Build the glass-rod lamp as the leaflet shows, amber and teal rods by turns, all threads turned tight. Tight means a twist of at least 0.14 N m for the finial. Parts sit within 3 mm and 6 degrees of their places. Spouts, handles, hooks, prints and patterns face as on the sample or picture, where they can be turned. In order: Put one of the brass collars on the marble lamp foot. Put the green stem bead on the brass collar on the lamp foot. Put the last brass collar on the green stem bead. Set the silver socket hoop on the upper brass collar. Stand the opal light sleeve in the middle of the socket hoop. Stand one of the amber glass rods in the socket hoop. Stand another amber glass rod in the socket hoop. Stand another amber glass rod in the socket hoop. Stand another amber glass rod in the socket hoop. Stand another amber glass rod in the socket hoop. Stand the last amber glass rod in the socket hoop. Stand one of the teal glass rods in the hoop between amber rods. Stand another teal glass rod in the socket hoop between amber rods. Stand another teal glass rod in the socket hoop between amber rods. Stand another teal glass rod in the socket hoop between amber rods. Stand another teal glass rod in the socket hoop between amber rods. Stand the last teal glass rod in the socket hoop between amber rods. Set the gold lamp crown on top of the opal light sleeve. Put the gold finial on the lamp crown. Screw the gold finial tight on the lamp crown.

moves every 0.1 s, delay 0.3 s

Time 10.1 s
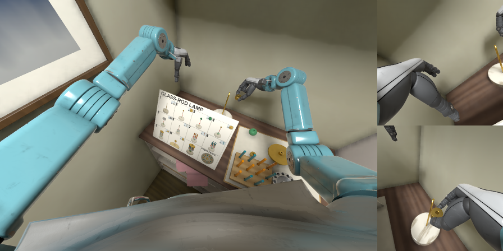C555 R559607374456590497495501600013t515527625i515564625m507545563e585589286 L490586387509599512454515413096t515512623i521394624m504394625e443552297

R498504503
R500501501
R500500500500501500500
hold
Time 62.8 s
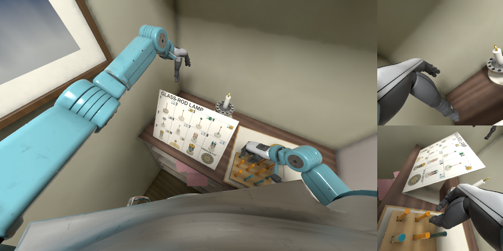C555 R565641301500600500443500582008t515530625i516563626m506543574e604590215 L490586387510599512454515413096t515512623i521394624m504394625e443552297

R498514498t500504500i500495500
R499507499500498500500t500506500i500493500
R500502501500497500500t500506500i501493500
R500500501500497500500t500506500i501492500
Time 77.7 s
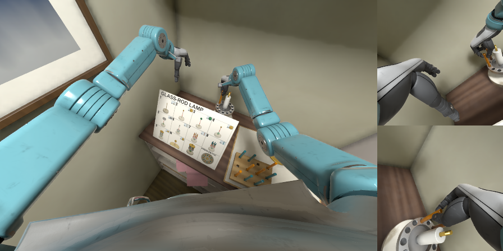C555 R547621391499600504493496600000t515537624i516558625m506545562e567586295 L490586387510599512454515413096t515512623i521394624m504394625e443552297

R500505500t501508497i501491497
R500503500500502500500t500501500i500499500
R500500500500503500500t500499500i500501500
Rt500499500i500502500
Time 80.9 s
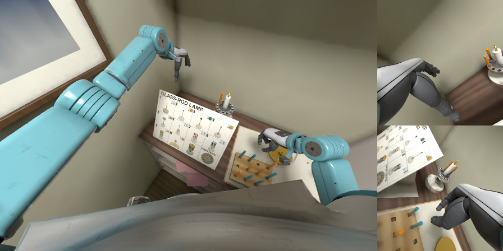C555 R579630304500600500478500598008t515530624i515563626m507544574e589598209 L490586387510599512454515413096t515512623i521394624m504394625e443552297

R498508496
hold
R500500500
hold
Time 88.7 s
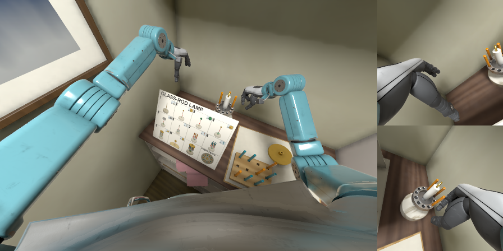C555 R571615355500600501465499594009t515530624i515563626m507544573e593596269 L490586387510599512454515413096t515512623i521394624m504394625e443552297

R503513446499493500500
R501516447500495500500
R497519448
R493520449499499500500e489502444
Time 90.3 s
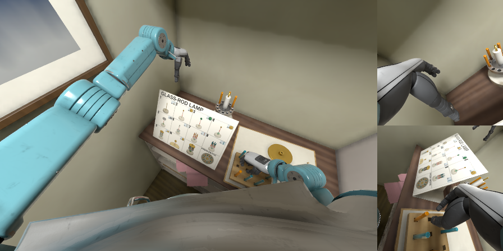C555 R560639289500600500450500587009t515530624i515563626m506544574e584594199 L490586387510599512454515413096t515512623i521394624m504394625e443552297

R493518496
R494521496e496499497
R496519497e501498499
R498514499t500503500i500496500
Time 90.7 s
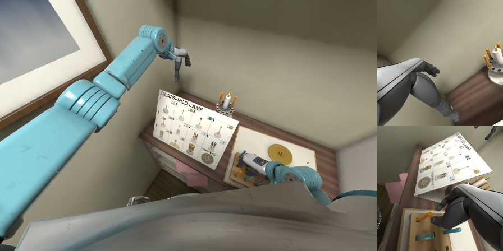C555 R559644288500600500450500587009t515530624i515563626m506544574e581594198 L490586387510599512454515413096t515512623i521394624m504394625e443552297

R499507500500498500500t500505500i500494500
R500502500500497500500i500494500
R500500500500497500500t500505500i501494500
R500500500500497500500t500501499i500497499
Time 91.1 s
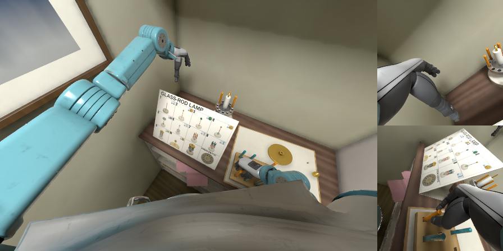C555 R557650287500600500449500586005t515532624i515560626m506544574e582594198 L490586387510599512454515413096t515512623i521394624m504394625e443552297

Rt501506498i502492497m500500499
Rt501512496i502487495m500500497
Rt502516494i503485494
Rm500500497
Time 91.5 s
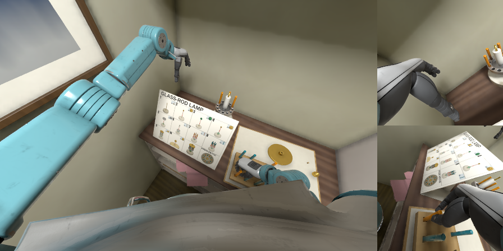C555 R557650287500600500446500584002t515534624i516557626m506544574e584594199 L490586387510599512454515413096t515512623i521394624m504394625e443552297

R500498500t502516495m500500497
R500491500m500500497
R501481500t502515495m500500497
R501472501
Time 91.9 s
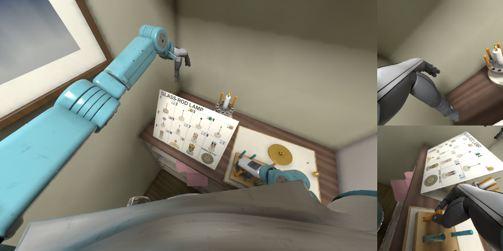C555 R557650287500600500446500584000t515535624i517556625m506544570e584594199 L490586387510599512454515413096t515512623i521394624m504394625e443552297

R502466505t502513496i501488495m500500497
R506463517t501508498i500492498m500500497
R510463530t501509497i500491497m500500497e518513538
R513467540t502510497i501489496m500500497e520515551
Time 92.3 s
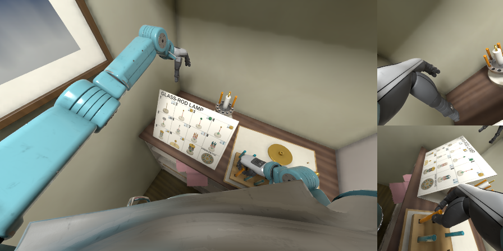C555 R558639288500600500446500584000t515535624i517556625m506544567e587593200 L490586387510599512454515413096t515512623i521394624m504394625e443552297

R515470545m500501498e522511558
R515473547500499500500t502511497e521506560
R513476549
R511479550t501513496i502488496
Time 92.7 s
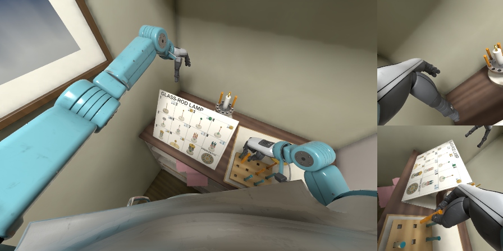C555 R563624304500600500446500584001t516535624i516556625m507544563e596598220 L490586387509599512454515413096t515512623i521394624m504394625e443552297

R509481552501499500500
R503484553501498500500t501514495i502487495
R496487554501498500500t502515495i503485494e494492555
R487492553501497501500e486494552
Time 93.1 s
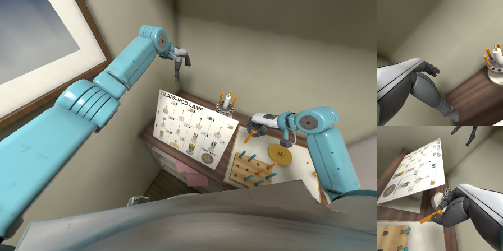C555 R568614326500600500445500583001t515535624i516557626m507545563e602597246 L490586387509599512454515413096t515512623i521394624m504394625e443552297

R479497551501496501500e480494549
R473500549502496500500
R469502547502496500500
R467503546502496500500
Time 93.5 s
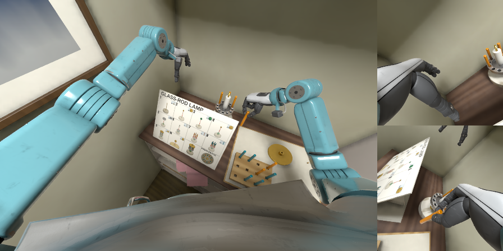C555 R564611349499600500441500581000t516535624i517556626m507545563e597593269 L490586387509599512454515413096t515512623i521394624m504394625e443552297

R466504546501496501500
R468506543501497501500
R472508537502497500500
R481510524502498500500
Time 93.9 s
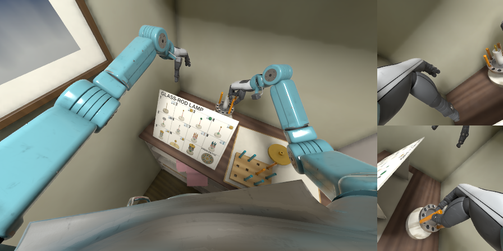C555 R550612369499600500436499577000t516535624i517556626m507545563e585588287 L490586387509599512454515413096t515512623i521394624m504394625e443552297

R489511512
R495508504t502513496i501488495
Rt502508497i500492497m500500499
Rt502506498i500494498
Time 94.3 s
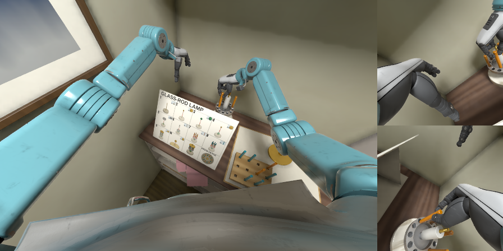C555 R542616380499600501434498575000t516535624i517556626m507545563e576584295 L490586387510599512454515413096t515512623i521394624m504394625e443552297

Rm500500501
Rt501507498m500500501
R500503500t500507498
R500505500
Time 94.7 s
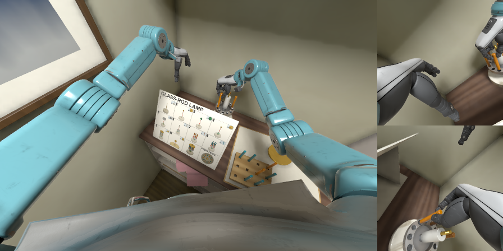C555 R542616380498600502434498575002t517535624i516557626m507545563e576584295 L490586387510599512454515413096t515512623i521394624m504394625e443552297

R500506500
R500506500
R500506500
R500506500
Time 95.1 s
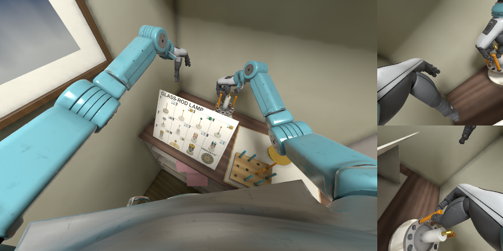C555 R542618380498600502434498575001t516535624i516557626m507545563e575584295 L490586387510599512454515413096t515512623i521394624m504394625e443552297

R500506500
R500505500
R500505500
R500506500
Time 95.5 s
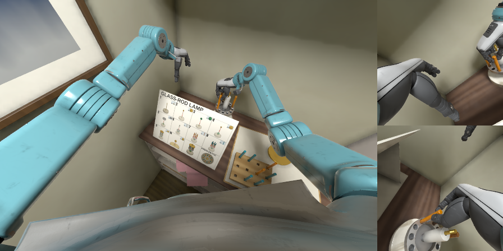C555 R542620381498600502434498575001t516535624i516557626m507545563e575585295 L490586387510599512454515413096t515512623i521394624m504394625e443552297

R500506500
R500506500
R500504500
hold
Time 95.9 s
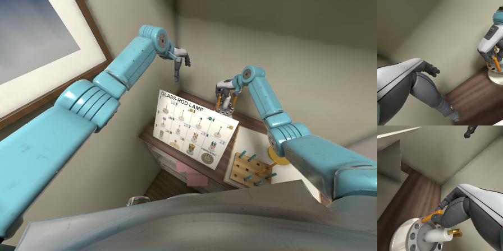C555 R542623381498600502434498575001t516535624i516557626m507545563e575585294 L490586387510599512454515413096t515512623i521394624m504394625e443552297

hold
R500500500500501501500t500505499i501495499
R500500500500503501500t500501500i500499500
Rt500499500i500501500
Rt500499500
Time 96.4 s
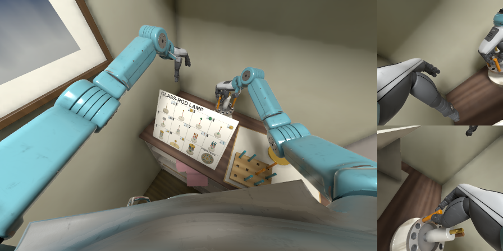C555 R542624381498600502434497576001t516535624i516557626m507545563e575586294 L490586387510599512454515413096t515512623i521394624m504394625e443552297

Rt500498500i500502500
Rt500497500i499502500
hold
Rt500499500i500503500m500500502
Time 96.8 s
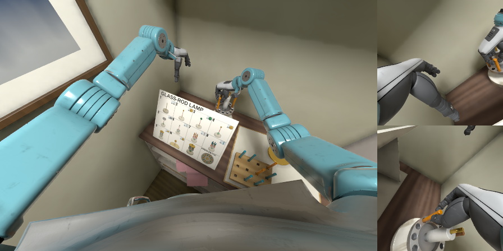C555 R542624381498600502436497577004t516533624i516559626m507545563e575586294 L490586387510599512454515413096t515512623i521394624m504394625e443552297

R500499500m500497504
R500491500t499501500m500498505
R501483500m500498505
R504481495t499500500m500499504
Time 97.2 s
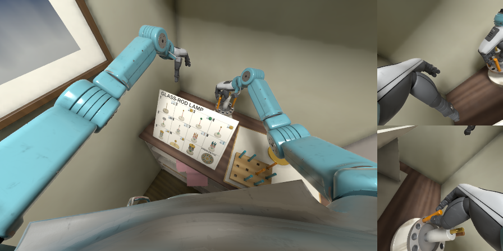C555 R542624380498600502436497577007t516531624i516562626m507544565e575586294 L490586387510599512454515413096t515512623i521394624m504394625e443552297

R508483488t500499500i500501499m500500502
R516487476i499501499m500500502
R524490465m500500502
R528493458m500500502
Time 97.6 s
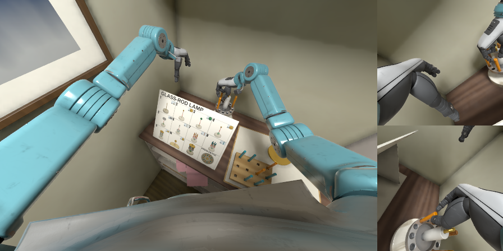C555 R543617378498600502436497577006t515531624i516563626m507542571e578586293 L490586387510599512454515413096t515512623i521394624m504394625e443552297

R529495456m500501502e528513464
R529498455
R529500455
R530502456
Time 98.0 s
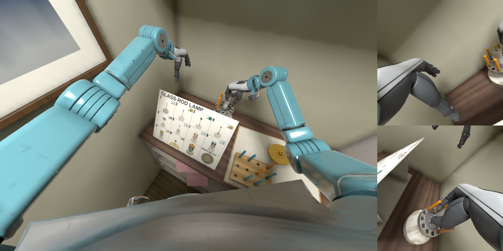C555 R555613361498600503436496577008t515530624i515564625m507542573e590592279 L490586387510599512454515413096t515512623i521394624m504394625e443552297

R530504456
R528507456499501500500e518502453
R527509456499502500500e512503451
R526513456499503500500e507503448
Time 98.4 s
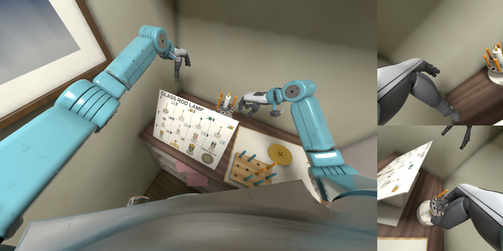C555 R567614342498600503436497577008t515531624i515564625m507543574e602594261 L490586387510599512454515413096t515512623i521394624m504394625e443552297

R524517455499505499500e501502446
R521520455499508499500e494502444
R519522456499510500500e487502443
R517524456499512499500e479501444
